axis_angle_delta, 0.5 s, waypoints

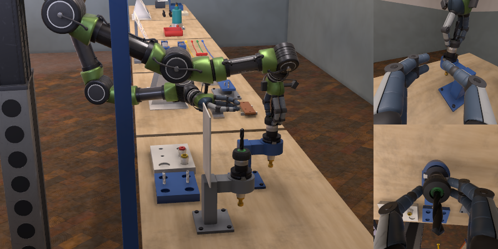R 748 -252 1030, 0 -1 -100, 14 -99 1, 43, tips 0 -30 145, 12 29 146, -12 31 146. L 650 -104 1030, 82 -57 -9, -57 -82 -2, 24, tips 0 21 145, 12 -20 146, -12 -20 147. Base. Camera 152 -1965 1640, 16 93 -33, 98 -18 -1

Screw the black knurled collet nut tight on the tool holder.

right position: -0.1 -0.1 0.1; rotation: 0.00 0.00 -1.00 71.0; gripper: 2.9; thumb: 0.0 1.1 -0.2; index: 0.0 -0.8 -0.1; middle: 0.0 -1.0 -0.1
left position: 0.0 0.0 0.0; gripper: 2.4; thumb: 0.0 0.0 0.0; index: 0.0 0.0 0.0; middle: 0.0 0.0 0.0
base: 0.0 0.0 0.0
